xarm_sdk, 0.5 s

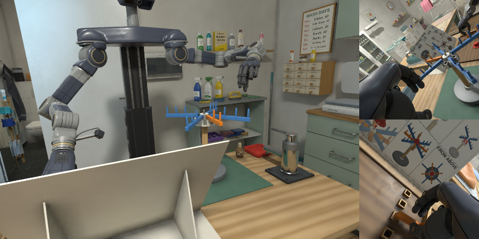R 570 -317 62, 5 -12 -99, 100 2 5, 16, tips 14 31 124, 23 62 125, 7 63 125, -10 40 66, -22 39 59. L 444 376 322, 22 -27 -94, -60 72 -35, 40, tips 15 -19 125, 24 -74 125, 6 -74 125, -10 -40 66, -21 -39 59. Base. Camera 1178 -178 402, -92 32 -23, 34 94 -5
right.set_servo_cartesian([570.1, -316.7, 61.7, 177.0, 6.9, 90.6])
right.set_gripper_position(140)
right.move_thumb(14.5, 31.4, 124.1)
right.move_index(23.3, 61.9, 125.0)
right.move_middle(6.7, 62.6, 125.3)
right.move_ring(-10.0, 40.3, 66.1)
right.move_little(-21.6, 39.1, 59.4)
left.set_servo_cartesian([443.7, 375.5, 322.1, -159.7, -0.3, -140.2])
left.set_gripper_position(350)
left.move_thumb(15.2, -19.5, 124.5)
left.move_index(23.9, -74.1, 125.3)
left.move_middle(6.5, -73.9, 125.0)
left.move_ring(-9.8, -40.1, 66.2)
left.move_little(-21.5, -39.4, 59.3)
base.move(0.0, 0.0, 0.0)

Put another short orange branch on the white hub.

right.set_servo_cartesian([570.6, -317.7, 41.2, 176.9, 7.4, 93.2])
right.set_gripper_position(138)
right.move_thumb(14.6, 31.5, 124.1)
right.move_ring(-10.1, 40.2, 65.9)
right.move_little(-21.5, 38.7, 59.3)
left.set_servo_cartesian([443.5, 375.5, 322.2, -159.6, -0.3, -140.2])
left.set_gripper_position(348)
left.move_thumb(15.0, -19.5, 124.5)
left.move_index(24.4, -74.3, 125.3)
left.move_middle(5.7, -74.2, 125.7)
left.move_ring(-9.8, -40.4, 65.6)
left.move_little(-21.3, -39.4, 59.3)
base.move(0.1, 0.1, 0.0)
